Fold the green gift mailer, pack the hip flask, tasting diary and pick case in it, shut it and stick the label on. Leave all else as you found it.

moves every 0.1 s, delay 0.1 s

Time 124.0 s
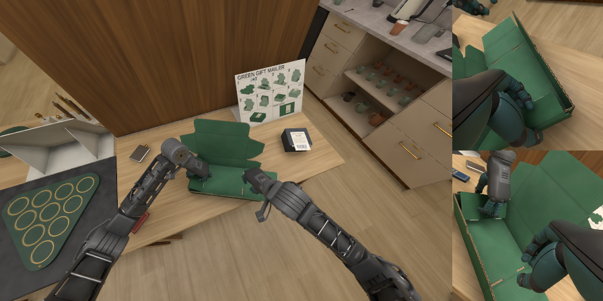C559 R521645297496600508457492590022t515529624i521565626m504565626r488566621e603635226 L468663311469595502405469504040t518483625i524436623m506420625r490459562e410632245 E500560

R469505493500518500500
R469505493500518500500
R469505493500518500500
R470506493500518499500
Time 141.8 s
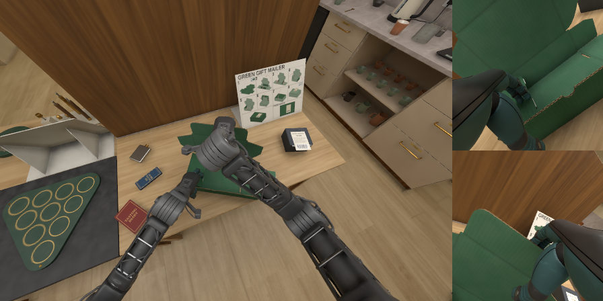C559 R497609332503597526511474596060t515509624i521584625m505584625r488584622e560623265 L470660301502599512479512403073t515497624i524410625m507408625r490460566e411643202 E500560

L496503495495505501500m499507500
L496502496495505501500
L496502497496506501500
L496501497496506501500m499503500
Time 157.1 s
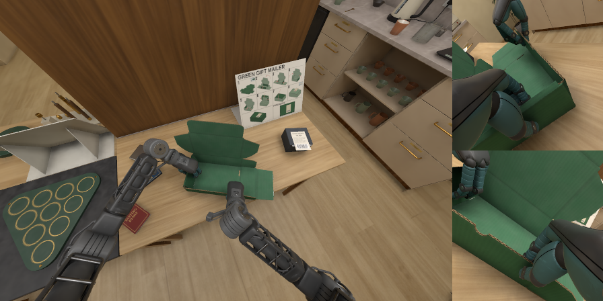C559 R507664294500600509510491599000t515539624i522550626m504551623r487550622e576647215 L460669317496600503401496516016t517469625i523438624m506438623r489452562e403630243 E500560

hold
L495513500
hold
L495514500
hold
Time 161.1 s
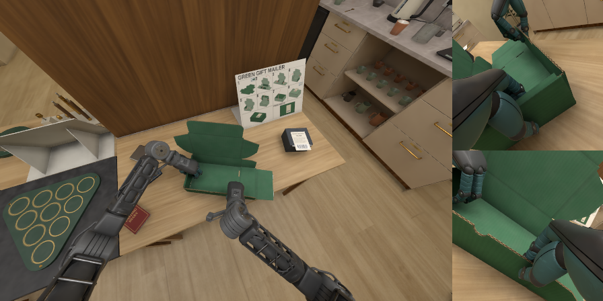C559 R507665294500600509510491599000t516538624i521550626m504551624r487550622e576647214 L460672318498600502401497515017t516470625i523439624m506437623r489452562e404631242 E500560

Rt501516495i499490496m500499500r501497498
L497509499
L497510499
Rr500498499
Rt501515494 L497510499
L497511499
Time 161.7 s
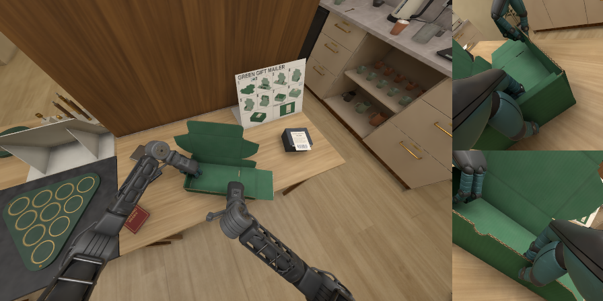C559 R507665294500600509510491599000t516538624i522550626m504552624r488551622e576647214 L460672318498600502401497515017t516470625i523439624m506437623r489452562e404631242 E500560

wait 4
L497511499
L497512499
hold
L496513498
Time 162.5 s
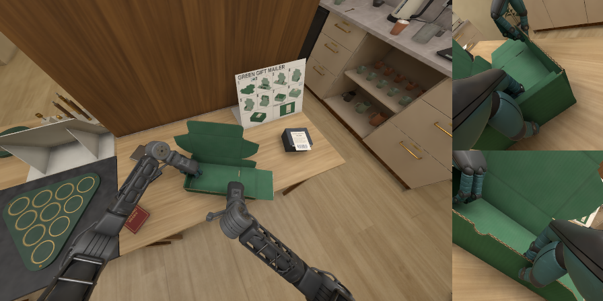C559 R507665294500600509510491599000t516538624i522551626m504552624r487551622e576647214 L460673318498600502401497515017t516471625i523439624m506437623r489452561e404631242 E500560

hold
L496513498
hold
hold
hold
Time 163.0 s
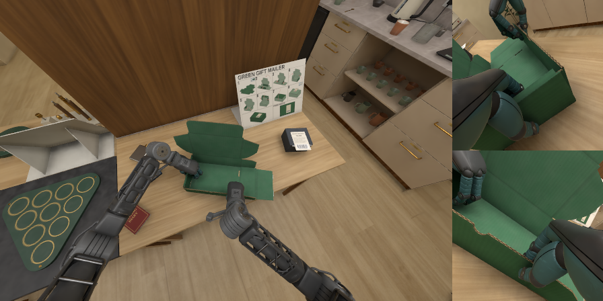C559 R507665294500600509510491599000t516538624i522551626m504552624r487551622e576647214 L460674318497600502401497515017t516470625i523439624m506437623r489452561e404631242 E500560

hold
hold
hold
hold
Rt501515495m501498499r500499500
hold
hold
hold
Rr501497499
hold
hold
hold
hold
hold
hold
hold
hold
hold
hold
hold
hold
hold
hold
hold
hold
hold
hold
hold
Rm500497498r500498499
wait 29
Rt502523491i497485493m500495498r501496499 L497503497498496503500t501483495r500503500
Rt504532485i497479490m500493496r501495498 L497497496499495509500t500490497i500499501m500499501
Rt504533484i495479489m500493496 L498492496500496511500t500498499i501497501m500498502r501505502
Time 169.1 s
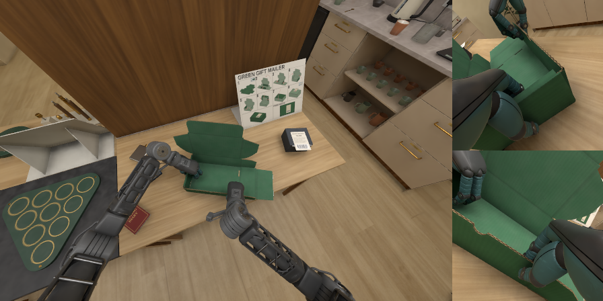C559 R507665294500600509510491599000t516538624i524550626m505551623r487551622e576647214 L459674318494600502401493514016t515469625i523439624m506437623r489452562e404631242 E500560

Ri494479489r501495498 L500486499501497510500t500502500i501497501r501507505
R502508500i497479490 L500484501501499507500t500503500r501506504
R502508501 L498484502t500503500r501504502
R502509501 L497486500499499497500t500501500r501503500
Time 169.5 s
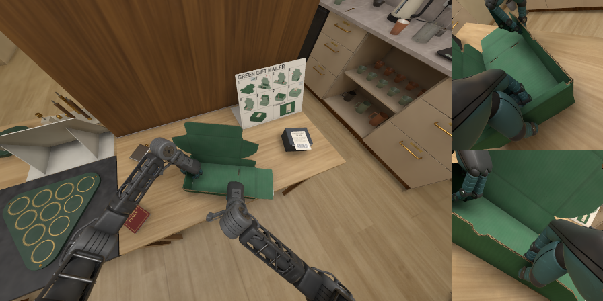C559 R507665294500600509510491599000t516538624i521550625m504551623r488551622e576647214 L459669317478598503403478511020t515470625i524435625m506435625r490459567e403629245 E500560

L498488499499499492500m500501500
R502510501t504533483i498481490m501495498 L498491500499500488500t500499500i499502500r500500499
R503510502 L497494501498500485500t500499500m500502500
L496499500498500484500r499499499
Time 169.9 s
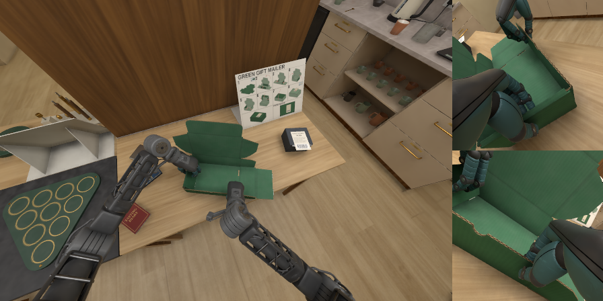C559 R507665295500600509510491599000t516539624i521550625m504551623r488551622e576647215 L458664317491600501401491510022t515471625i524434626m506434626r491461567e402629243 E500560

L497501500498500484500
L498502499499500490500i500503500m500503499r500499500
hold
Li500503499
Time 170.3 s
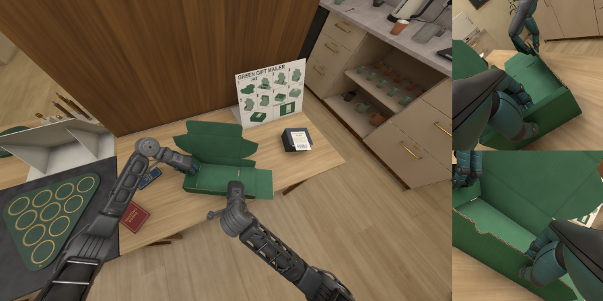C559 R507665295500600509510491599000t516539624i522551626m505552623r488552623e576647215 L458663317509600499401509510021t515471625i524435626m506435626r490460566e402630241 E500560

hold
hold
L499502500500500501500
L499503500500500502500
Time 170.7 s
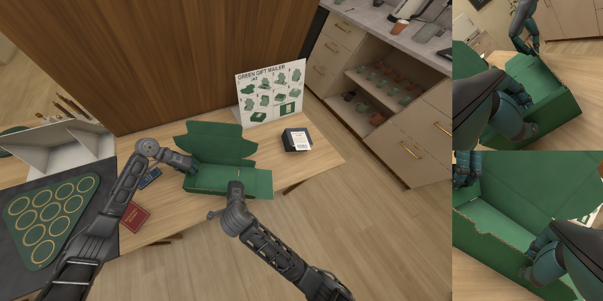C559 R507665295500600509510491599000t516539624i522551626m505552623r488552623e576647215 L458663317509600499401509510020t515471625i524436625m506435626r490460566e402630241 E500560

L499503499500500503500m500502499
L498503499
L498503499
L498503499500500501500i500501500
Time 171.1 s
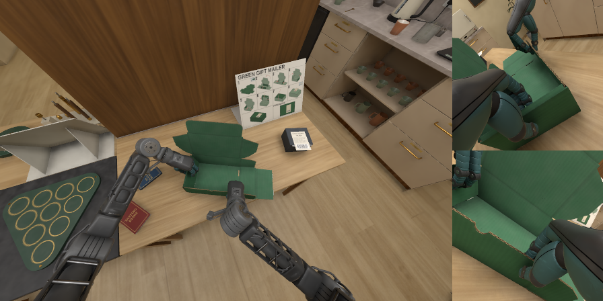C559 R507665295500600509510491599000t516539624i522551626m505552623r488552623e576647215 L458664317506600499401506510019t515471625i524436625m506436625r490460566e401630241 E500560

L498503500
L498503500
L498502499m499501500
hold
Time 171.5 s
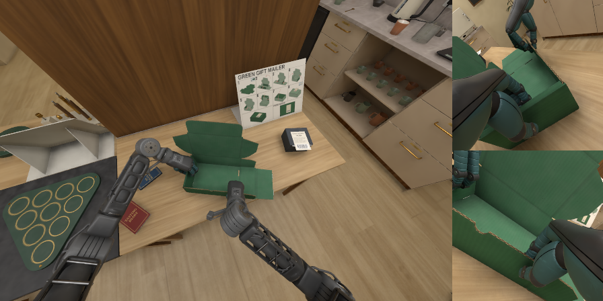C559 R507665295500600509510491599000t516539624i522551626m505552623r488552623e576647215 L457665317505600499401506510019t515471625i524436625m507436625r490460566e401630241 E500560

Li500501500
Lm500501500
Lt500494500m501500500
L500501499i500501500
L501501499t500494500
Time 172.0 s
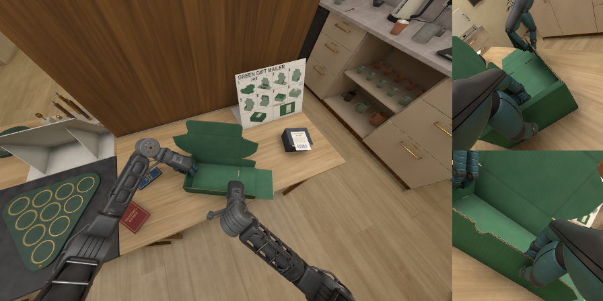C559 R507665295500600509510491599000t516539624i522551626m505552623r488552623e576647215 L457665317505600499401505510017t515468625i524436626m506436625r490460566e401630241 E500560

Lt500495500
L501501499t500495500i500501500
L501502499t500495500
L501503499t500496498i499504499m500502499
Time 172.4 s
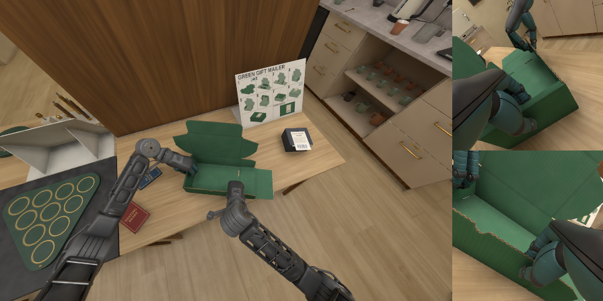C559 R507665295500600509510491599000t516539624i522551626m505552623r488552623e576647215 L457665317505600499401505510013t515463625i524436626m507435625r490460566e401630241 E500560

L501504499t501491496i499507498m499505498r500500497
L501505499t501486494i499509497m499507497
L501506499i499507498m500505498r500500497
L501507499m500503499r500500497
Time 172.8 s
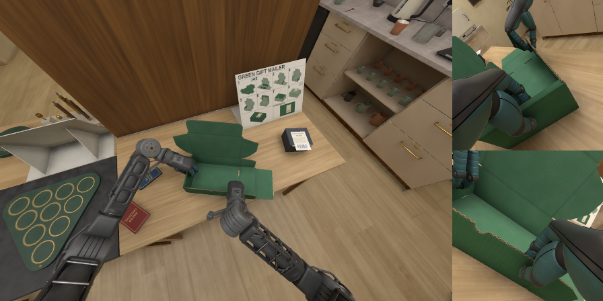C559 R507665295500600509510491599000t516539624i522551626m505552623r488552623e576647215 L457666317505600500401505511008t515462624i524439625m506439624r490459563e401630241 E500560

L501508498i499503499r500500497
L501510498r500499497
L501511498m500501500
L501513498i499504499m500502500r500499498
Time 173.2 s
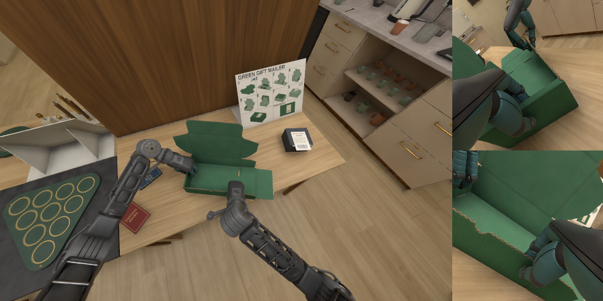C559 R507665295500600509510491599000t516539624i522550626m505552623r488552623e576647214 L457666317505600500401505511005t516461623i523441624m506440623r490457560e402630240 E500560

L501514498r500500498
L501515498
Li500503499
Lr500501499
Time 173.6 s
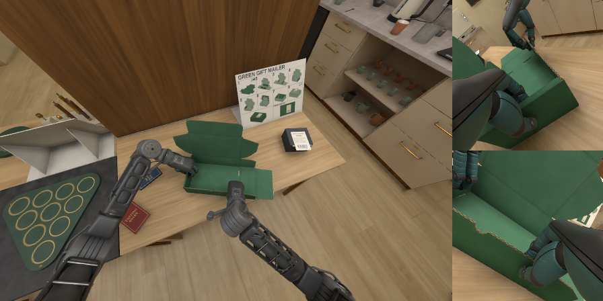C559 R507665295500600509510491599000t516539624i522550626m505552623r488552623e576647214 L457667318505600502401505512006t516462624i523442624m506441623r490455557e402630240 E500560

hold
hold
Lt502478491i499506498m500505498r500502499
L499515498t503469485i498511496m499509495
Lt503468484m499509495
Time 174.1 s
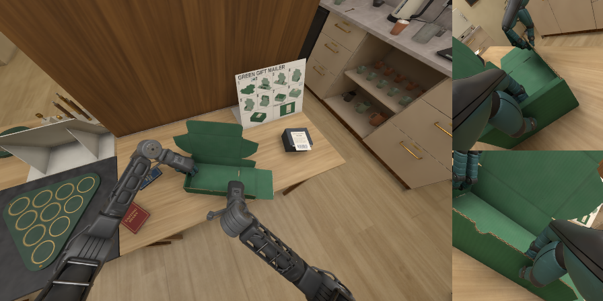C559 R507665295500600509510491599000t516539624i522550626m505552623r488552623e576647214 L457667318505600502401504512004t516462624i523443624m506443623r489455557e402630240 E500560

L498516498
L498517498i499510496
hold
L498518497
L498519497
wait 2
R501505498t501517494i498490496m500497499r500497499
R501501499500500500500t500501500i500499500m500499500r500499500
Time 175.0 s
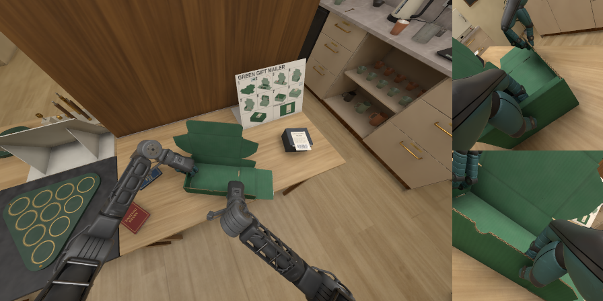C559 R507665295500600509510491599000t516539624i522550626m505552623r488551623e576647214 L457667318504600503401504512003t516462624i523444624m505444622r489456557e401630240 E500560

R501500499t500498500i500502500m500502500r500502500
R501499499t500496500i501504500m500504500r500504500
R501491499t500490500i501514500m500512501r499515499
R501483499t500481500i500523499m500514501r501517499 L500519497
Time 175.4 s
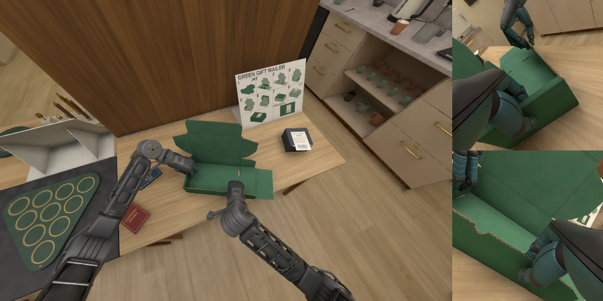C559 R507664295500600509510491599004t516535624i522552626m505555624r487555623e576647215 L457667318504600503401504512003t517462624i523444624m505444622r489456556e401630240 E500560

R502479499t500487500m500514501r501512499
R503480499500499500500t500494500i499510499r501508499
R509484500499493500500i499501500m499505500r500504500
R515488501499486500500e525495507
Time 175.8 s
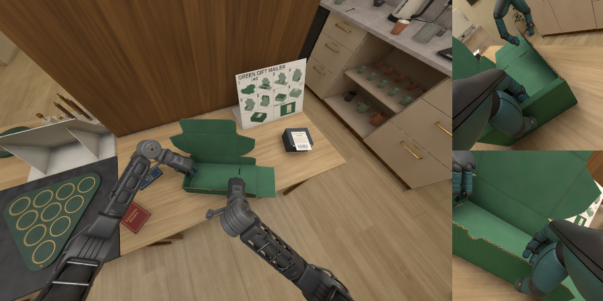C559 R507655295499600509508491599036t516521624i521573625m505571625r488571621e575647217 L457667318505600502401505511003t516461623i524444624m505443622r489456555e402630240 E500560

R519490502500482499500
R519490502500481499500t499500500
R518491502499481500500
R518491502499482500500
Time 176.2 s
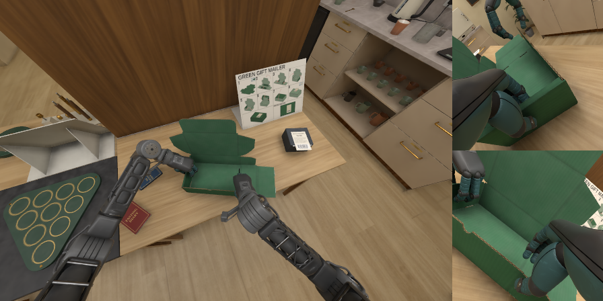C559 R513651296499600509485491598036t515521624i521572625m504572625r488573622e586644220 L457667318505600502401505511003t516462623i523444624m505443622r489456555e402630240 E500560

R519490501500482500500
R520491502500482500500
R527496505500482500500
R535501509499481500500
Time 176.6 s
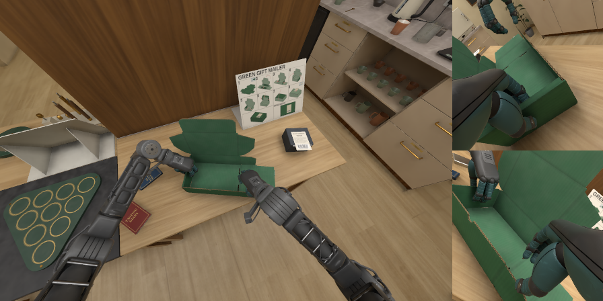C559 R520647298497600508459491591036t515521624i521572625m504572625r488573622e599639221 L457667318505600502401505511003t516462623i523444624m505443622r489456555e402630240 E500560

R544506511499481500500
R549509513499482501500 L503518496
R551511514499482501500
R552510515500482500500
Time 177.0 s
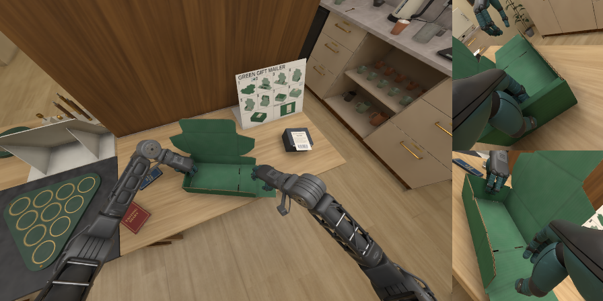C559 R537649303495600506435492575036t515521624i521572625m504572625r488573622e617627219 L457667318505600502401505511003t516462623i523444624m505443622r489456555e402630240 E500560

R552510514500482500500
R551510514500482501500
R550510514500481501500e507489505
R550510514499481500500
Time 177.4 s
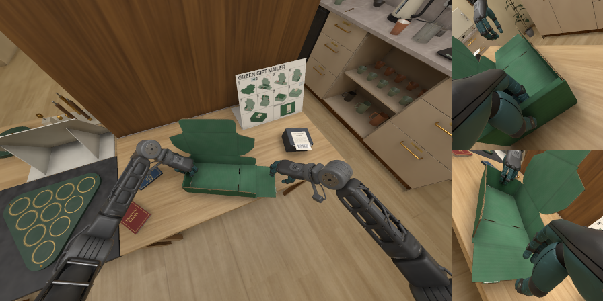C559 R559653310493600505417491555036t515521624i521572625m504572625r488573622e629614219 L457667318505600502401505511003t516462623i523444624m505443622r489456555e402630240 E500560

R550510514499481500500
R547509513500483500500
R530506507500489500500
R511502501500496499500
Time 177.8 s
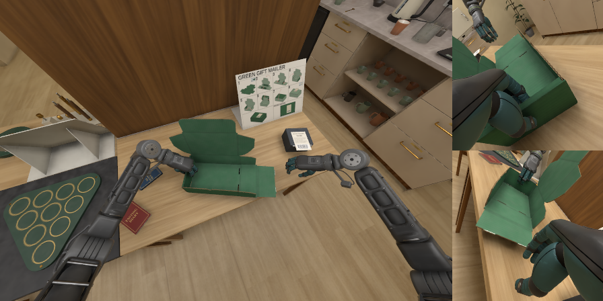C559 R580657317491600502405491531036t515521624i521572625m504572625r488573622e628613224 L457667318505600502401505511003t516462623i523444624m505443622r489456555e402630240 E500560

hold
hold
hold
R502501499
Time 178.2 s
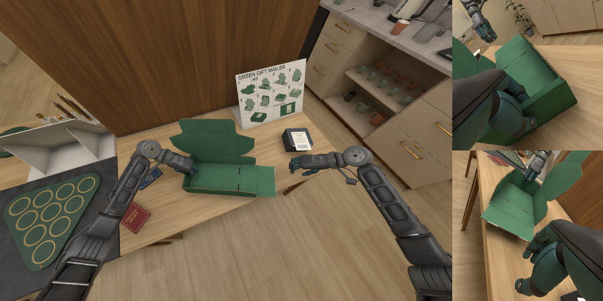C559 R582658318491600502404491527036t515521624i521572625m504572625r488573622e628613226 L457667318505600502401505511003t516462623i524444624m505443622r489456555e402630240 E500560

Rt505502500i500504500m500501501
Rt529516498i502523499m500513503r499505501
R502500498t548536485i503546491m500539502r498525501
Rt546554469i505555481m500558492r497545495
Rt519561457i504542478m501559479r496557480
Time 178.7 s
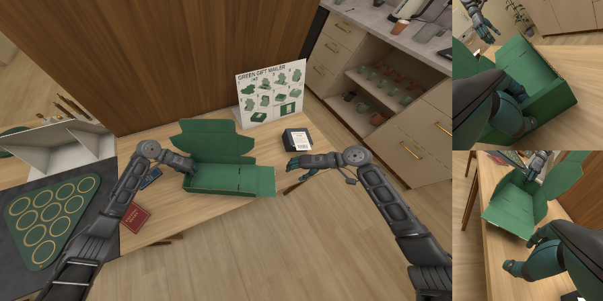C559 R582658318491600502404491527045t563554611i524617618m504611628r486598623e628613226 L457667318505600502401505511003t516461623i524444624m505443622r489456555e402630240 E500560

Rt493551461i502523484r497545476
Rt485529478i501509491
Rt490511491i501506494m500509491r499510491
Rt495503500i501504495m500507493
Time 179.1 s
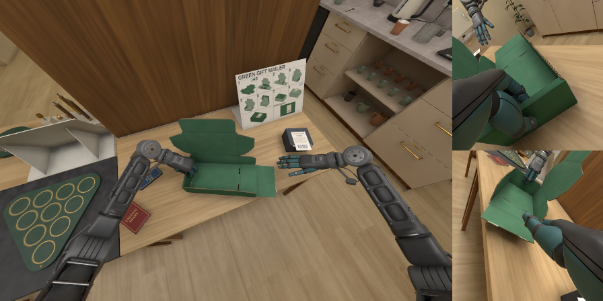C559 R582658318491600502404491527026t559603574i526639602m505647608r483642600e628613226 L457667318505600502401505511003t516461623i524444624m505443622r489456555e402630240 E500560

R496508505500500499500r500502498
R486522517499499497500
R477531526499498496500
R474533529499498496500
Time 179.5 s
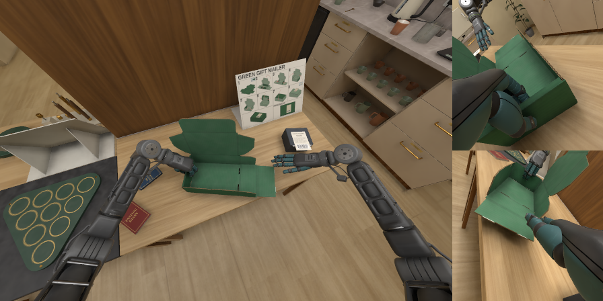C559 R577664323494600501404494526030t556604574i527643597m505653602r483645597e624616230 L457667318505600502401505511003t516461623i524444624m505443622r489456555e402630240 E500560

R475531526499499496500
R473526522499499496500
R470518515500499497500
R467508508
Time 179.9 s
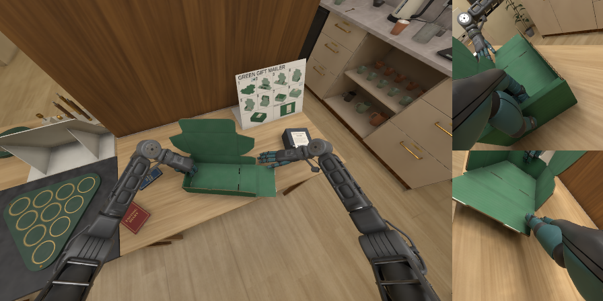C559 R563677335499600499403500524030t556604574i527643597m505653602r483645597e608622246 L457667318505600502401505511003t516461623i524443624m505443622r489456555e402630240 E500560

R472502496
R482498485
R490497476
R493495472
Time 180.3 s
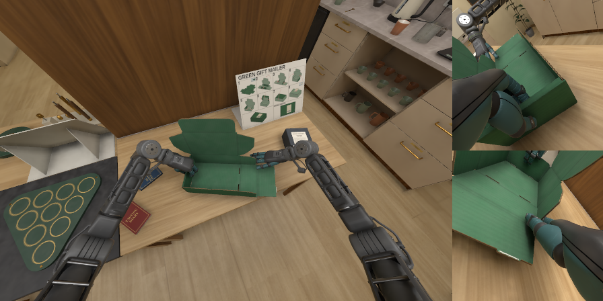C559 R554677332500600500403500524030t556604574i526643597m505653602r483645597e606624245 L457667318505600502401505511003t516461623i524443624m505443622r489457555e402630240 E500560

R489496470
R485497470i504501499
R482497471
R480497472
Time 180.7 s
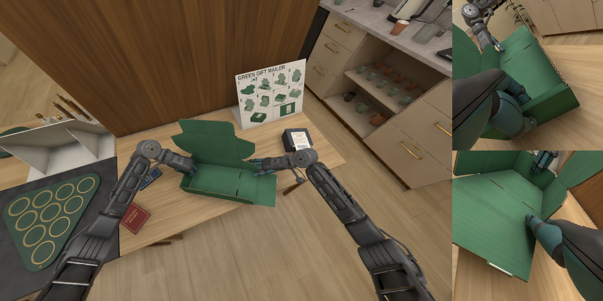C559 R548674320500600500403500526030t556604574i522643597m505653602r483645597e612625236 L457668318505600502401505511004t515462624i523445623m506442622r489456555e402630240 E500560

R477499476
R473500481i506501498
R469502487t498501500i510502497
R463505490t496501500i515504496
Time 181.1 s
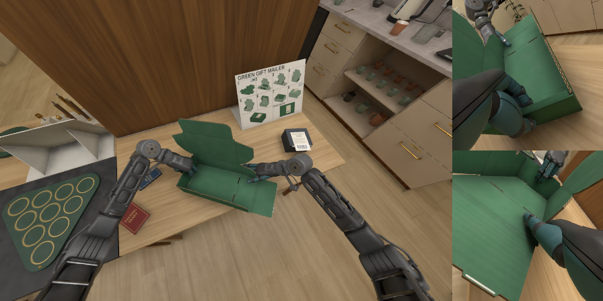C559 R540673315499600500404499527030t561602574i516639600m504653602r483645597e611627234 L456668318505600501401505511004t514464624i523447622m506443622r489457555e401630240 E500560

R460507497i517506494
R460508506t489504501i516504495 Li499503499m500506498
R466508507499497495500t484507501i512503495 Lm500504499
R474506500t481508501i508502496
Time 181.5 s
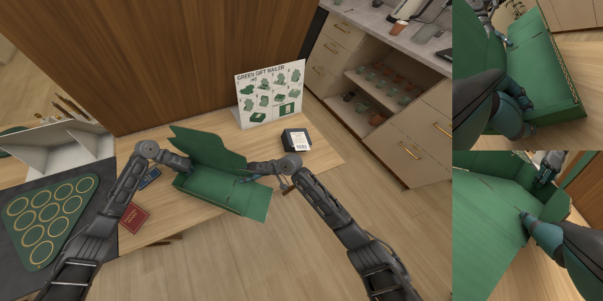C559 R531674318494600501404494526035t566599574i529643597m504654602r483645597e605630236 L454669319503600502401503510005t512471625i522453620m505449619r490457554e400630240 E500560

Rt483507501i506502497 Lr500500502
Rt480508501i505502498 Lt508458483
Rt479509501
R483503493t478509500i504503496 L515512492
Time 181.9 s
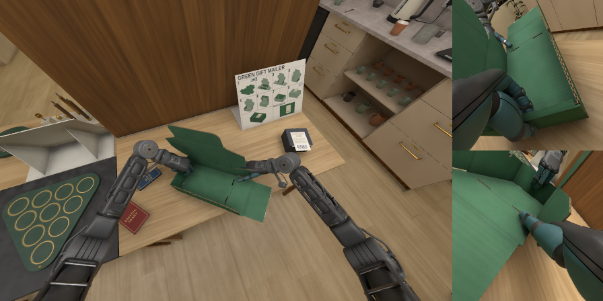C559 R530675318492600500404492526035t566599574i531643598m504654602r483645597e604630238 L453669319504600502401504510006t512472625i521453620m505450619r490457554e400630239 E500560

R484503494500499491500t476510500i503503495 L513512493497502498500
R485503494500499492500t473511501 L511512493497503498500
R487503495t471511501i502503496 L509512494497503498500
R488503496501499492500i502504495 L508512495497503499500
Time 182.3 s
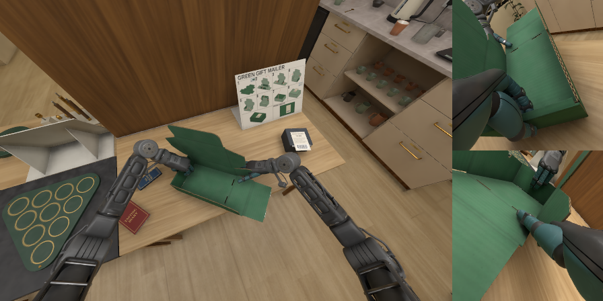C559 R530675318491600499404492526038t571596574i530643598m504654602r483645597e603630238 L453669319504600502401504512006t512472625i521453620m505450620r490457554e400630240 E500560

R489502496502499493500t466513500i501504495 L506512495
R491502497502498494500t466514499i500503495 L505512496497502498500
R492503498502498494500t469513497i500502496 L504513497496502498500
R494502498503499494500t475513495i499503496 L502513497496502498500
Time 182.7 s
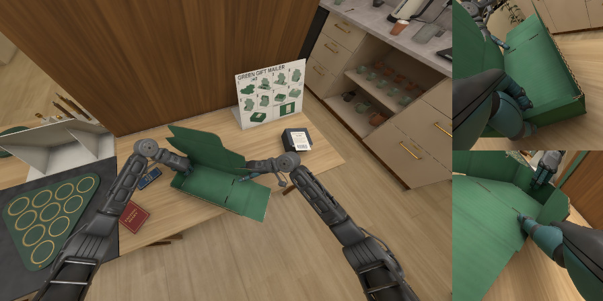C559 R530675318491599496404492527040t567595579i530646593m504654602r483645597e603630239 L452669319504600502401503516005t513470625i522452621m505449620r490457554e400629241 E500560

R495502498505499495500t471514495i499501498 L501513498496502498500
R496502499t475512495i499500499 L501513498
Rt470513496i499499501
Rt474512497i498497504
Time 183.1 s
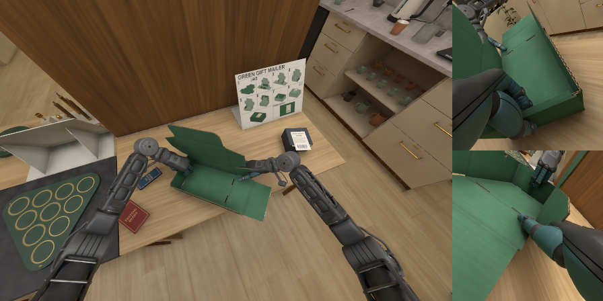C559 R530675318491600496404493528038t564598577i528647591m504654602r483645597e603630239 L452669319504600503402503519004t513469625i522451621m506448620r490457554e400629242 E500560

Rt470511498i498496505
Rt475510498
Rt469510500i500499500
R496502498504498497500
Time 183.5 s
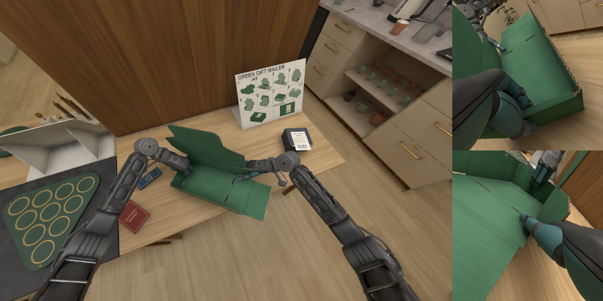C559 R530674318492600497404493527034t562599577i526643596m504654602r483645597e603630239 L452669319503600503402503519004t513468625i522451621m506448620r490457554e400629242 E500560

Ri500501499
R498503498t473508500i500503498
R501503497t475508500
R504502497t474508500i500500501
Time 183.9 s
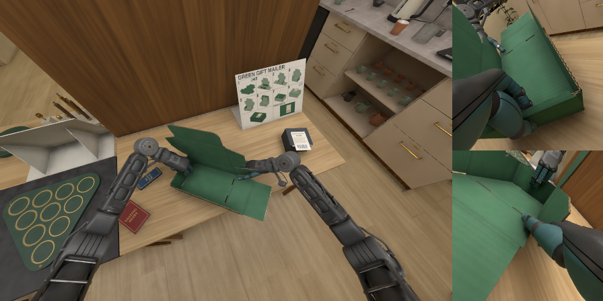C559 R530674318492600497404493527035t560600577i527646594m504654602r483645597e603630239 L452669319504600503402503519004t513468625i522451621m506448620r490456554e400629242 E500560

R506502497t475508499i500497504 L502513497
R508502497t476508499i500496505
R509502497t476508499
R509501497t477508499i500498502
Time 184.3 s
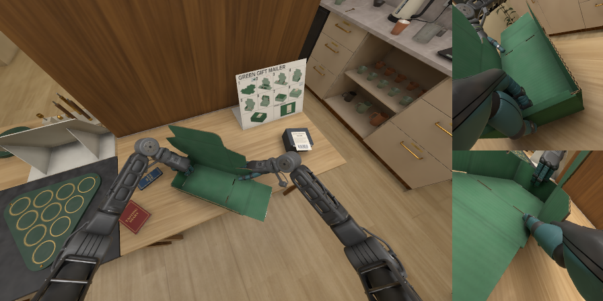C559 R531675318494600497404495528032t560601576i527643598m504654602r483645597e604630239 L452669319503600503402503519004t513468625i522450621m506447621r490456555e401629242 E500560

Rt478508499
Rt479508499
Rt479508499
Rt487507498i500501499
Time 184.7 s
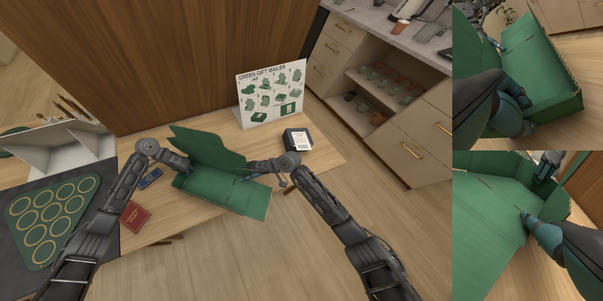C559 R531675318496600497404497528034t567599574i527641599m504654602r483645597e605629239 L452669319503600503402502519004t513468625i522450621m506447621r490456555e401629242 E500560

Rt510497492
hold
hold
hold
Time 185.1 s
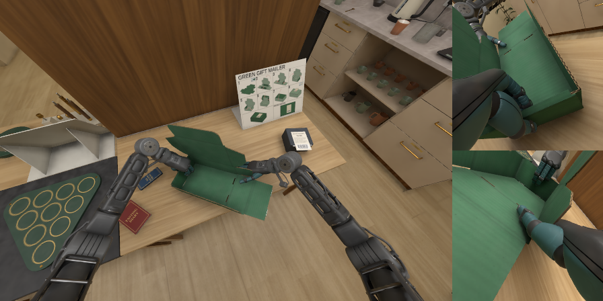C559 R532674318496600499404496527036t575597566i527642598m504654602r483645597e605629238 L452669319503600503402503519004t513467625i522450622m506446621r490456554e401629242 E500560

hold
hold
hold
hold
hold
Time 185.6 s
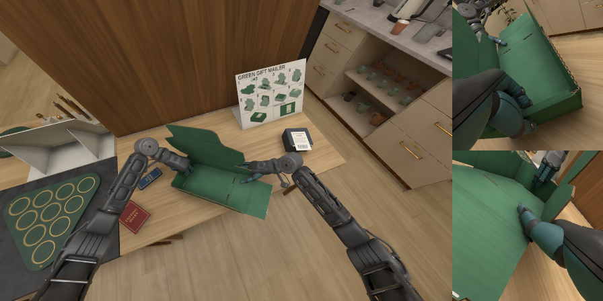C559 R532675318494600500404494526036t575598565i526642598m504654602r483645597e606629237 L452669319504600502402504519004t513467625i522449622m506446621r490456554e401629242 E500560

R509499496
R516497493
R519496492
R518495492
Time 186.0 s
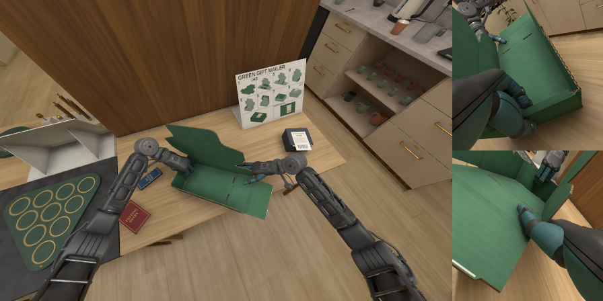C559 R536674316494600500404495526036t576597564i526642598m504654602r483645597e608628236 L452669319504600502402504519004t513467625i522449622m506446621r490456554e401629242 E500560

R523493492
R528489490
R530487489
R529486488
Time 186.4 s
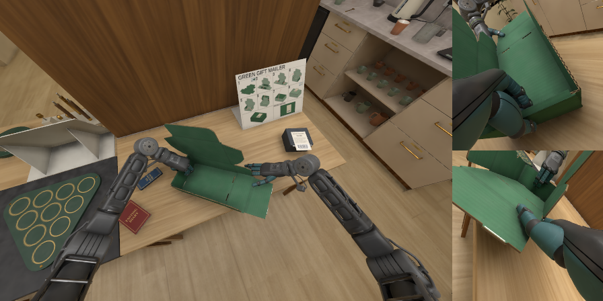C559 R548669313494600500404495526037t576597565i526642598m504654602r483645597e617624230 L452669320505600502402504518004t513466625i522449622m506445621r490457554e401629242 E500560

R526480486
R523473483
R520468480 L504510497
R516468480 L504509497
